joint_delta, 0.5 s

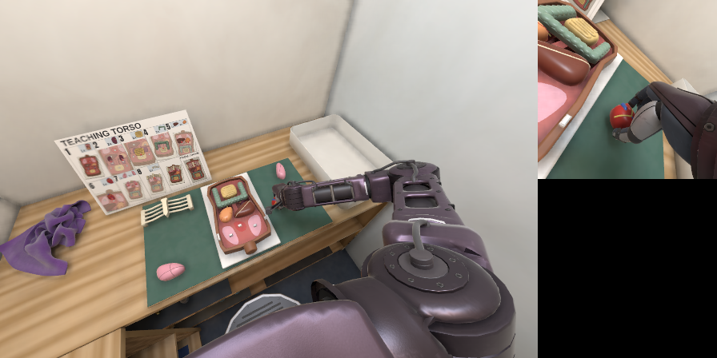R joints 48 58 -89 113 14 -60 87, 440 -211 58, 0 -1 -100, 99 -11 0, 22, tips 12 15 105, 13 62 106, 5 37 57, -8 34 52, -18 33 47. Torso joints 763. Base. Camera 119 -33 676, 56 -24 -79, -40 -91 0

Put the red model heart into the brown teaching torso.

R640553417524719732084485t500507499i501493499m500500500r500501497l500501499
